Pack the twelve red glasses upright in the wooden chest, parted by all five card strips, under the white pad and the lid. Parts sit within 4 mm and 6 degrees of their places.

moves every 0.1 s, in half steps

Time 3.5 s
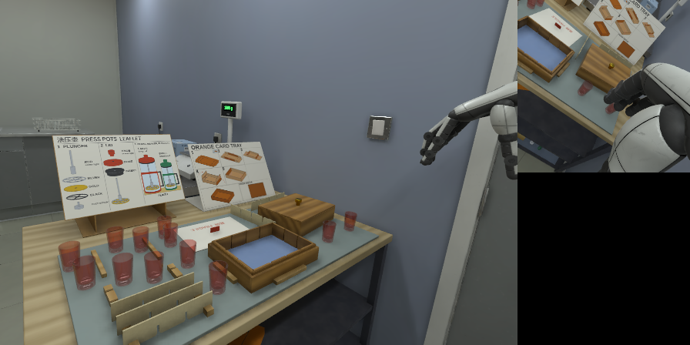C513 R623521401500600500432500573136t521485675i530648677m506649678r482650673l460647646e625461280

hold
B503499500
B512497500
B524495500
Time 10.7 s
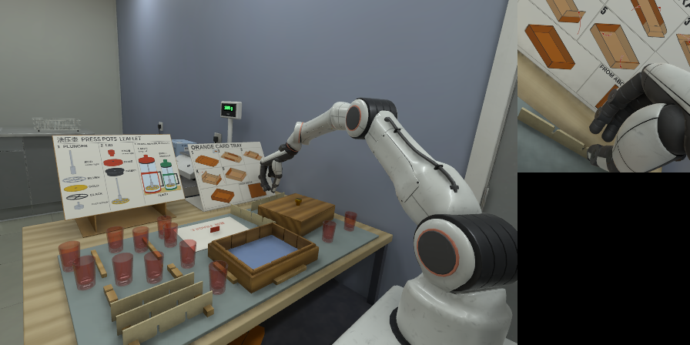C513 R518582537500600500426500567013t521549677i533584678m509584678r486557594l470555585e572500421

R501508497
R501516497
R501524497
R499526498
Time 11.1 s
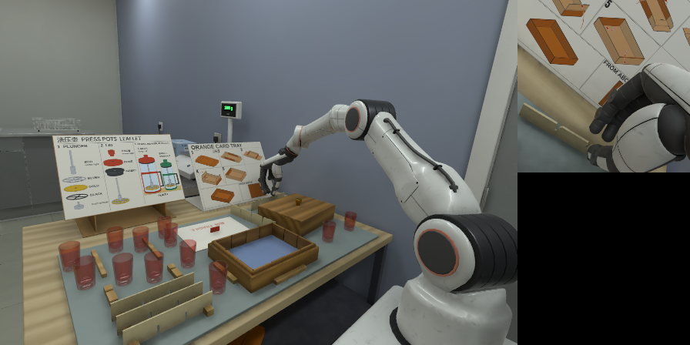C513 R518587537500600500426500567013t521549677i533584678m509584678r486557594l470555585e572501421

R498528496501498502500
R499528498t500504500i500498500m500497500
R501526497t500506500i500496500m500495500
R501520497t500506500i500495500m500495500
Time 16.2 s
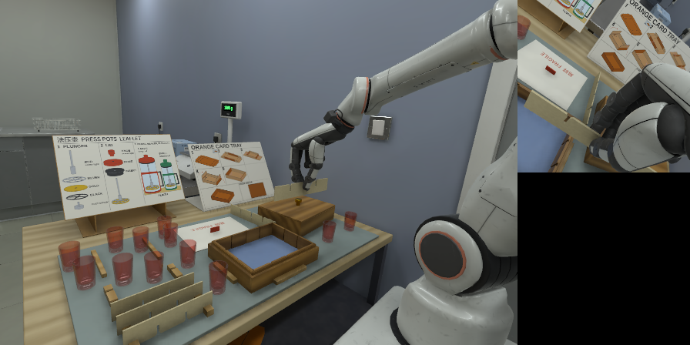C513 R537549439497600503435496576000t521558676i533577678m509576678r486561579l469559572e599466321

B500539500
B500549500
B500551501
B500547501
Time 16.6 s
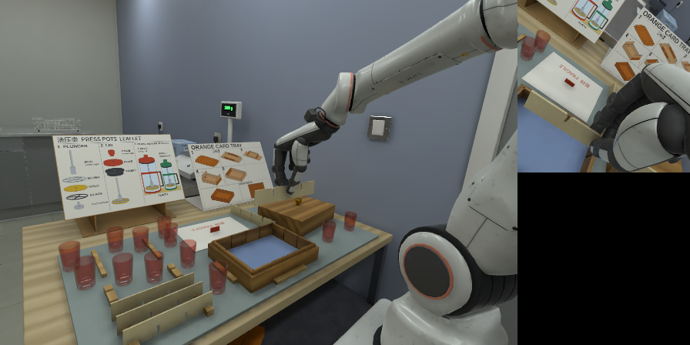C513 R522549426497600503435496576000t521558676i533577678m509576678r486561579l469559572e585466308

B500536500
B500521500
hold
hold
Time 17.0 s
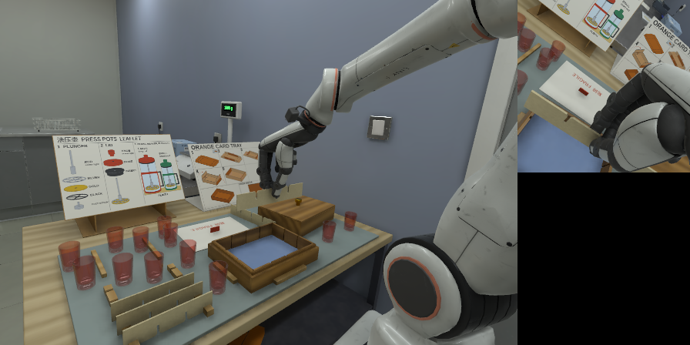C513 R514549418498600503435496576000t521558676i533577678m509576678r486561579l469559572e577466300

hold
hold
hold
hold
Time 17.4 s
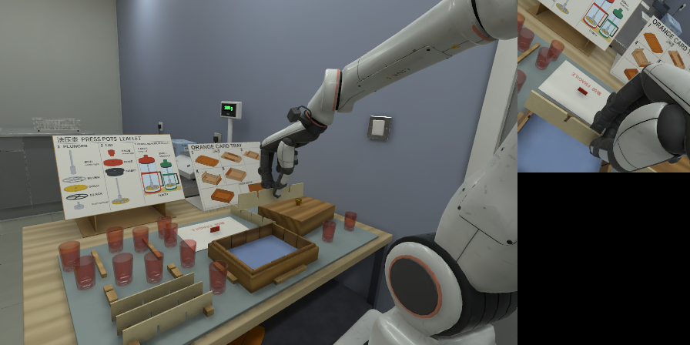C513 R514549419497600503435496576000t521558677i533577678m509576678r486561579l469559572e577466301

hold
hold
R500506500e500506500
R500520500e500520500
R500534500e500534500
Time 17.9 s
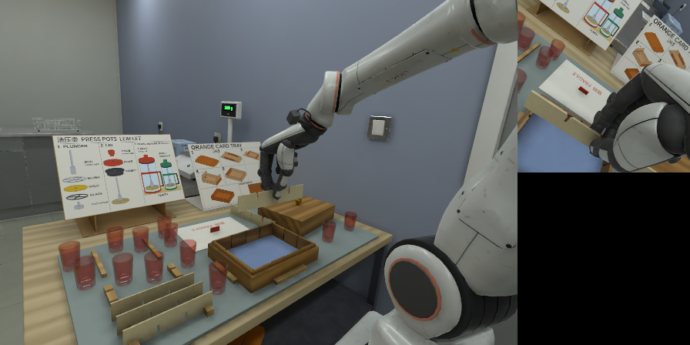C513 R514551419497600503435496576000t521558676i533577678m509576678r486561579l469559572e577467301

R500544500e500540500
R502550499e499540503
R502546499e498540501
R500538500e500540500
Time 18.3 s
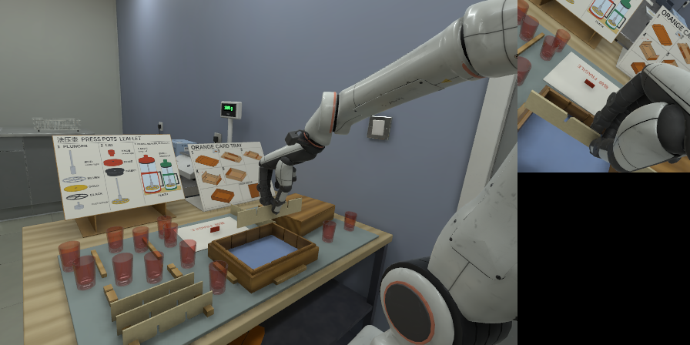C513 R514562419497600503435496576000t521558676i533577678m509576678r486561579l469559572e577476301

R500536500e500540500
R500540500e500540500
R501540502e500540500
R501538502e500542500
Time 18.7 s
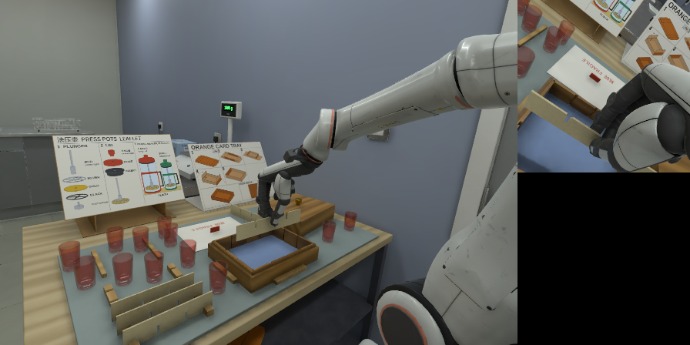C513 R514570419497600503435496576000t521558677i533577678m509576678r486561579l469559572e577485301

R500538500e500542500
R502538499t500517494m499492496e501542497
R502532499e501542497
R500518500e501530497
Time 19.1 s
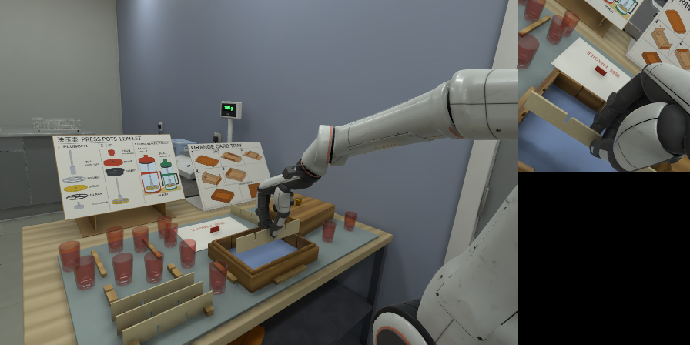C513 R514579419497600503435496576000t521558676i533577678m508577678r486561579l469559572e577494301

R500504500
hold
hold
hold
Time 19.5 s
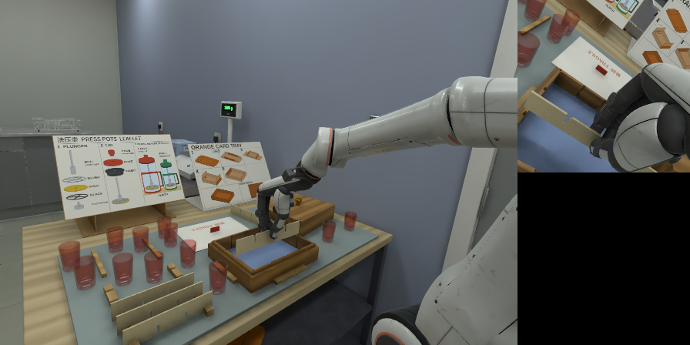C513 R514579419497600503435496576000t521558676i533577678m508577678r486561579l469559572e577496301

hold
R503502501501498502500
R505504502503498501500
R507506501503498503500
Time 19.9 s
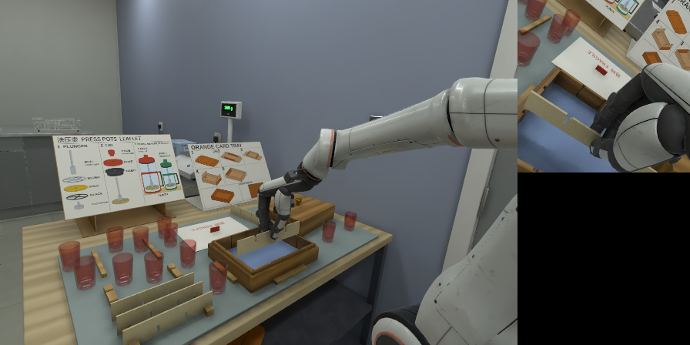C513 R515580419496600504434494575000t521558676i533577678m508577678r486561579l469559572e577496300

R507506501
R503506503501498502500
R501506502
R500508500
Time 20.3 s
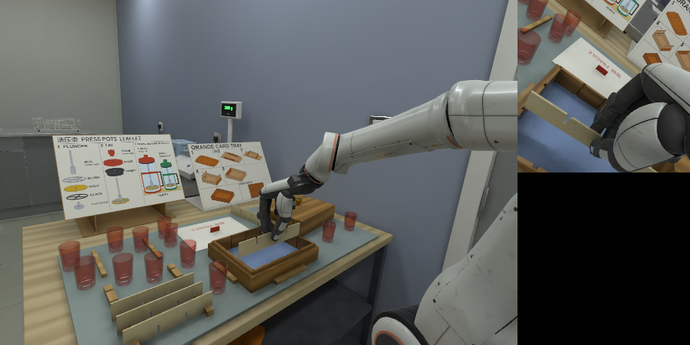C513 R515581419495600505433493574000t521558676i533577678m508577678r486561579l469559572e576496300

R500508500
R500510500
R502510499
R502510499
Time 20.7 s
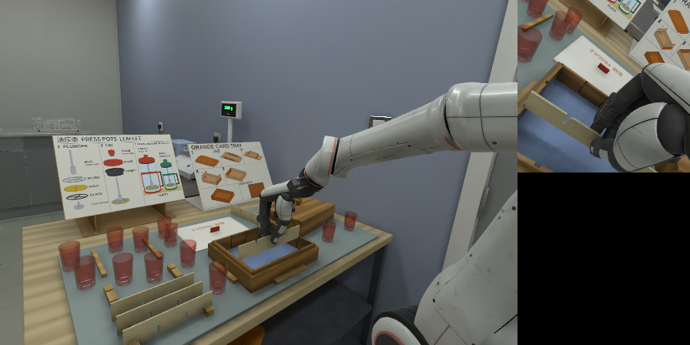C513 R515583419495600505433493574000t521558676i533577678m508577678r486561579l469559572e576496300

R500510500
R500506500
R500502500
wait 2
R500506500
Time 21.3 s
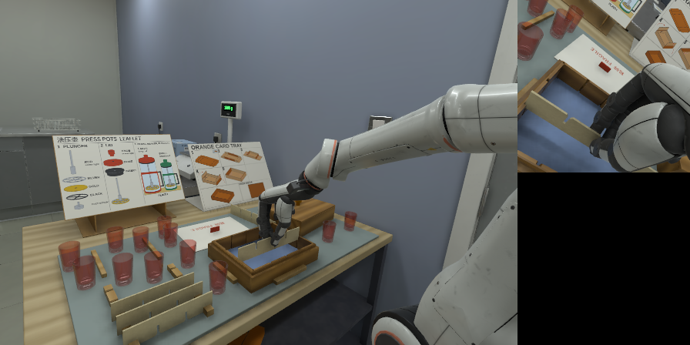C513 R515585419495600505433493574000t521558676i533577678m508577678r486561579l469559572e576496301

R500514500
R502518499
R502518499
R500518500
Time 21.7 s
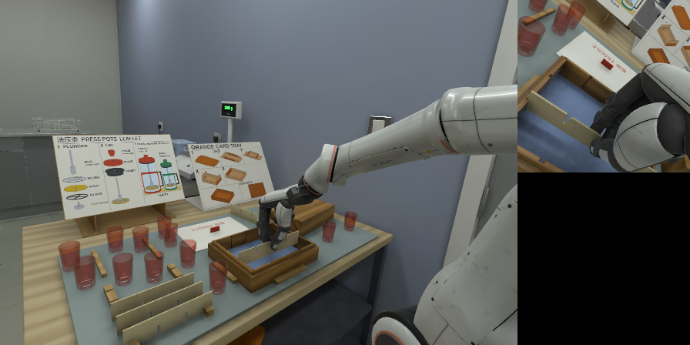C513 R515588419495600505433493574000t521558676i533577678m508577678r486561579l469559572e576495302

R500518500
R501516502
R500514500
R502512499
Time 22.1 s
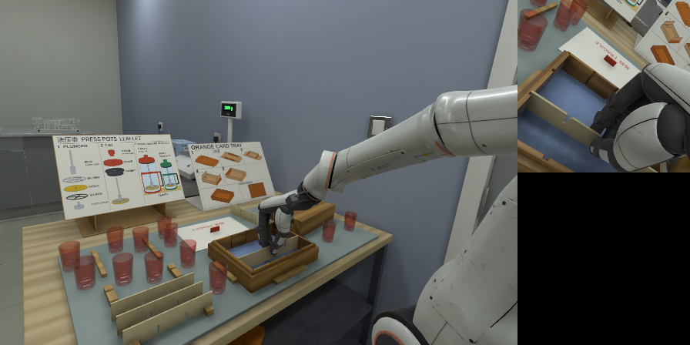C513 R515592419495600505433493574000t521558676i533577678m508577678r486561579l469559572e575495303

R502508499502500499500
R500504500
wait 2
Rt500513495i499493497m500494497
R500502500t500504499i500498499m500498499
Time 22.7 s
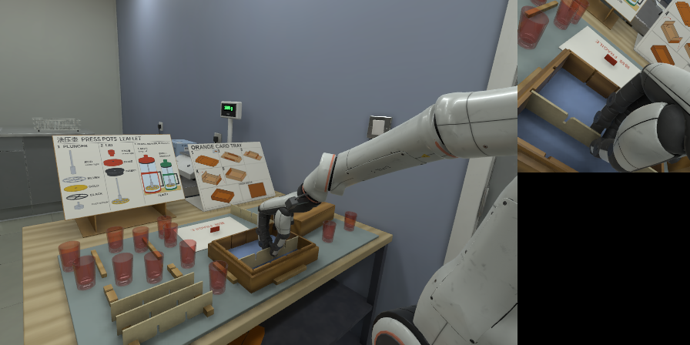C513 R515592419495600506433493574000t521558676i533577678m508576678r486561579l469559572e575495303

Rt500499500i500501500m500501500
R500500500t500499500i500501500m500501500
Rt500498500i500502500m500502500
Rt500498500i500503500m500502500
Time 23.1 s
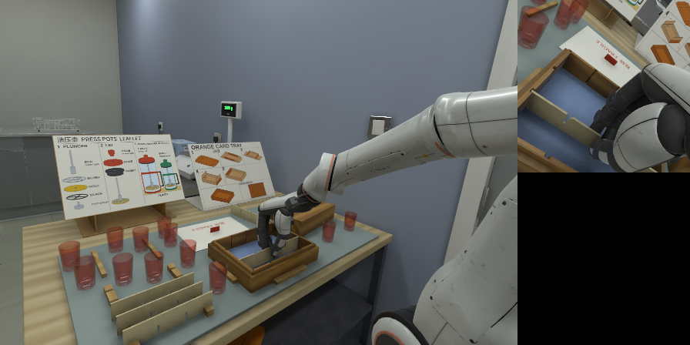C513 R515593419495600505433493574002t521555677i533578678m509578678r486561579l469559572e575495303

Rt500494500i500506500m500506500r500499502l500499502
Ri500504500m500504500r500500505
Rm500503500r500498505l501497507
R502496499t501499500r500495506l501499504
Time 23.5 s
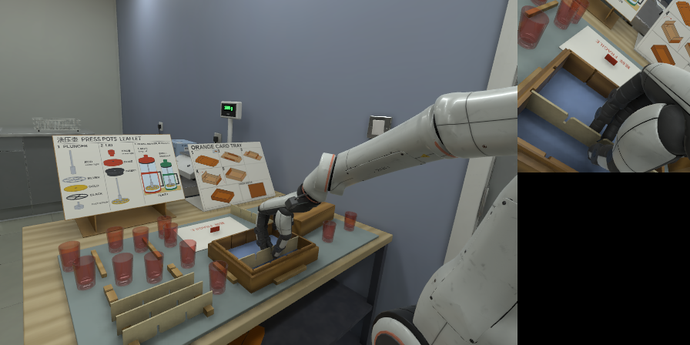C513 R515593419495600505433493574012t521550677i533583678m509583678r486560584l469557576e575495303

R502484499r500497506l501498507
R500468500r500498505l501499506
R500446504
R498430510r500500503
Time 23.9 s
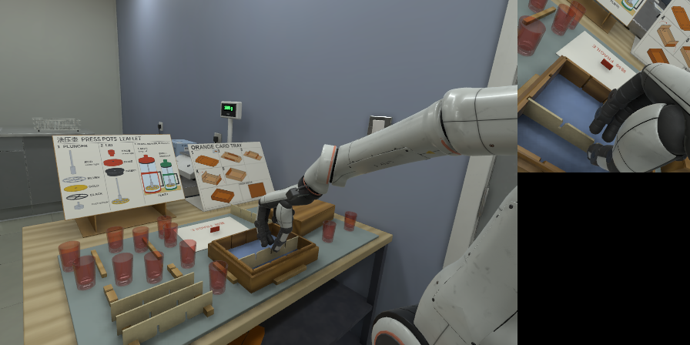C513 R515586419495600506433493574012t521550677i533583678m509584678r486556591l470555583e576495301

R492422523l500500501
R490428537498502501500r500501502
R489452540497512499500
R489472540497524499500
